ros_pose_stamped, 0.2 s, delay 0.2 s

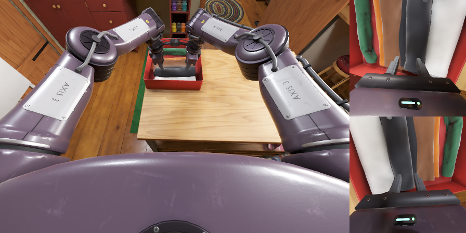R 719 -66 87, 25 14 -96, 97 0 26, 34. L 722 79 87, 26 -14 -96, -97 0 -26, 46. Base. Head 0 63. Camera 111 10 603, 46 -1 -89, 0 -100 1
right_pose: {position: {x: 0.7192, y: -0.0664, z: 0.0871}, orientation: {x: 0.694, y: 0.705, z: 0.141, w: 0.042}}
right_gripper: {position: 0.0342}
left_pose: {position: {x: 0.7218, y: 0.0787, z: 0.0868}, orientation: {x: -0.693, y: 0.705, z: -0.144, w: 0.043}}
left_gripper: {position: 0.0456}
base: {forward: 0.0000, left: 0.0000, turn_left: 0.000}
head: {pan: -0.001, tilt: 1.100}

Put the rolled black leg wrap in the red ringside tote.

right_pose: {position: {x: 0.7008, y: -0.0662, z: 0.1364}, orientation: {x: 0.695, y: 0.705, z: 0.136, w: 0.038}}
right_gripper: {position: 0.0601}
left_pose: {position: {x: 0.7043, y: 0.0800, z: 0.1368}, orientation: {x: -0.694, y: 0.705, z: -0.140, w: 0.038}}
left_gripper: {position: 0.0596}
base: {forward: 0.0000, left: -0.0001, turn_left: 0.000}
head: {pan: 0.000, tilt: 1.099}
